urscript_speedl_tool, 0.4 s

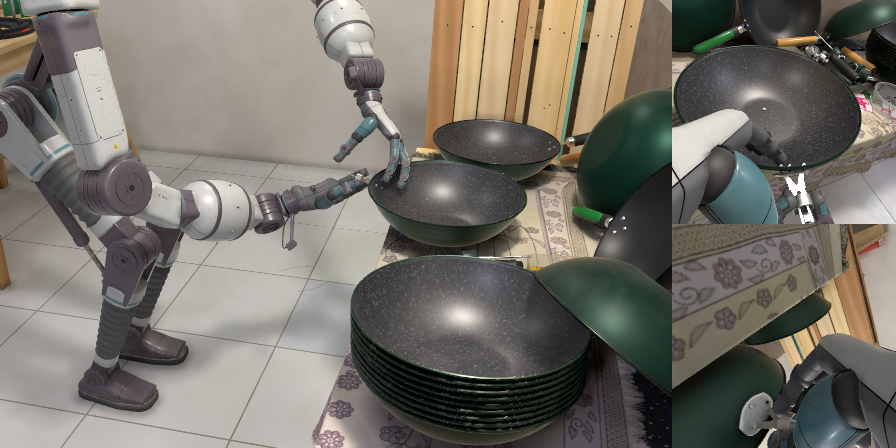R 67 715 1604, 69 -56 -46, 59 8 80, 17, tips 21 39 153, 30 75 154, 6 77 154. L 85 687 1630, -42 75 -50, -89 -25 38, 119, tips 20 14 152, 31 -117 155, 5 -151 151. Base. Camera 1347, 1 46 89, 100 -2 0

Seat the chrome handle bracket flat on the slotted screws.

speedl(in_tool([-0.001, -0.003, 0.000, -0.02, 0.03, 0.08]), a=5) # right
rq_move(250) # right
set_thumb([0.000, 0.000, 0.000]) # right
set_index([0.000, 0.000, 0.000]) # right
set_middle([0.000, 0.000, 0.000]) # right
speedl(in_tool([0.004, -0.006, 0.000, 0.00, 0.00, 0.00]), a=5) # left
rq_move(0) # left
set_thumb([0.000, 0.000, 0.000]) # left
set_index([-0.005, -0.003, 0.001]) # left
set_middle([0.000, 0.000, 0.000]) # left
set_base([0.000, 0.000, 0.000])
